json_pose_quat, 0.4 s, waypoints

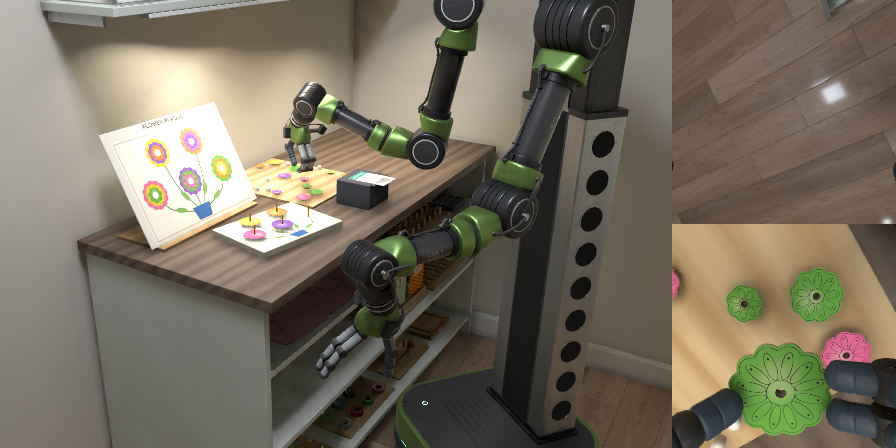R 408 -516 883, 0 -2 -100, -14 99 -2, 42, tips 0 -30 129, 12 29 131, -12 29 131. L 566 326 765, 32 -11 -94, -95 -7 -31, 126, tips 0 75 145, 12 -74 147, -12 -74 147. Base. Camera 1011 1373 1538, -33 -86 -39, -94 35 1
{"right": {"position": [0.408, -0.516, 0.883], "rotation": [0.001, -0.073, 0.997, -0.012], "gripper": 0.042, "thumb": [0.000, -0.030, 0.129], "index": [0.012, 0.029, 0.131], "middle": [-0.012, 0.029, 0.131]}, "left": {"position": [0.566, 0.326, 0.765], "rotation": [0.071, -0.716, 0.677, -0.156], "gripper": 0.126, "thumb": [0.000, 0.075, 0.145], "index": [0.012, -0.074, 0.147], "middle": [-0.012, -0.074, 0.147]}, "base": [0.000, 0.000, 0.000]}

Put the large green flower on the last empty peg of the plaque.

{"right": {"position": [0.459, -0.337, 0.899], "rotation": [0.003, -0.104, 0.995, -0.012], "gripper": 0.027, "thumb": [0.000, -0.027, 0.128], "index": [0.012, 0.027, 0.130], "middle": [-0.012, 0.027, 0.130]}}
